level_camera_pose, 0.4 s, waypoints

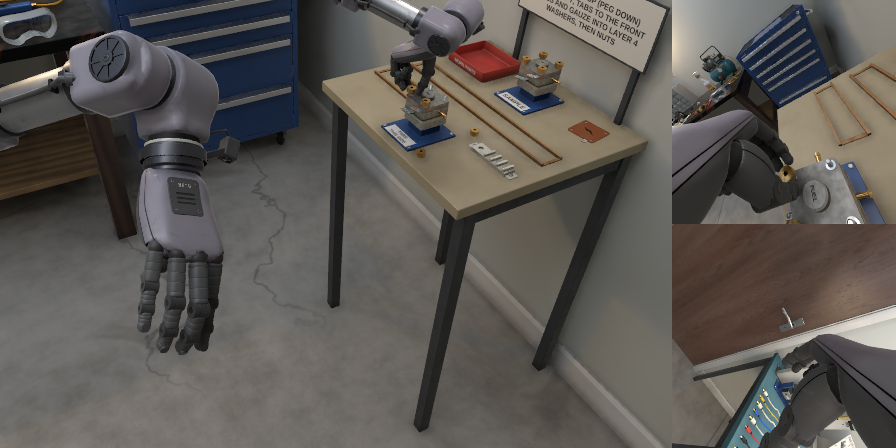R -158 506 438, -36 87 -35, 56 -10 -82, 96, tips 15 -12 123, 26 105 124, 5 106 125, -16 106 122, -40 102 103. L 186 691 1238, 0 100 0, 69 0 -73, 20, tips 15 -29 125, 22 -65 126, 5 -65 125, -11 -40 66, -27 -38 59. Base. Camera 797, 2 66 75, 100 -3 0
R460626360464587465556490418096t500500500i500500500m500500500r500500500l500500500 L547673560500600500569500427020t500500500i500500500m500500500r500500500l500500500 B500500500

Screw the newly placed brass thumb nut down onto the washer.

L546673559500600500517500401000t501491499i499506500m500506500
